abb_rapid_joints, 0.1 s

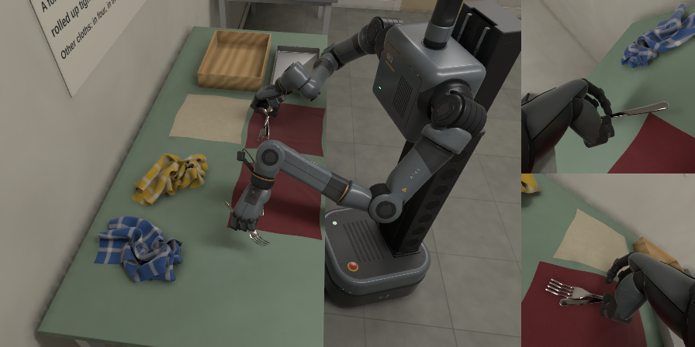R joints 10 49 -35 133 9 -107 90, 466 -246 58, 0 0 -100, 73 -68 0, 8, tips 17 29 108, 25 63 109, 6 44 75, -13 40 66. L joints 30 17 -21 92 -9 -102 70, 631 238 69, 1 1 -100, -66 -75 -1, 0, tips 17 -37 107, 24 -52 108, 6 -45 66, -13 -42 59. Torso joints 607. Base. Camera 729 864 963, -15 -66 -73, -98 21 1
T_ROB_R: MoveAbsJ [10.3,48.9,-34.9,133.4,8.8,-107.0,89.9], vmax, fine, tool0;
T_ROB_R: g_MoveTo 7.7;
T_ROB_R: Set_thumb [16.9,29.2,107.5];
T_ROB_R: Set_index [25.4,62.9,109.2];
T_ROB_R: Set_middle [5.6,43.8,74.5];
T_ROB_R: Set_ring [-13.1,39.9,66.4];
T_ROB_L: MoveAbsJ [30.4,17.2,-21.2,92.0,-8.9,-101.8,69.7], vmax, fine, tool0;
T_ROB_L: g_MoveTo 0.0;
T_ROB_L: Set_thumb [16.7,-37.1,106.9];
T_ROB_L: Set_index [24.4,-52.5,108.5];
T_ROB_L: Set_middle [5.6,-44.6,65.9];
T_ROB_L: Set_ring [-13.4,-41.6,58.7];
Set_torso [607.2];
Set_base [0.0,0.0,0.0];

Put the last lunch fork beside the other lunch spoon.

T_ROB_R: g_MoveTo 7.8;
T_ROB_R: Set_thumb [17.0,28.5,107.6];
T_ROB_R: Set_index [25.7,63.0,109.2];
T_ROB_R: Set_middle [5.6,43.9,74.2];
T_ROB_R: Set_ring [-13.2,39.9,66.6];
T_ROB_L: MoveAbsJ [27.6,17.5,-23.1,97.1,-7.4,-99.6,64.7], vmax, fine, tool0;
T_ROB_L: g_MoveTo 0.5;
T_ROB_L: Set_thumb [17.6,-39.6,105.8];
T_ROB_L: Set_index [24.6,-50.2,106.3];
T_ROB_L: Set_middle [5.6,-44.7,65.9];
T_ROB_L: Set_ring [-13.3,-41.1,58.2];
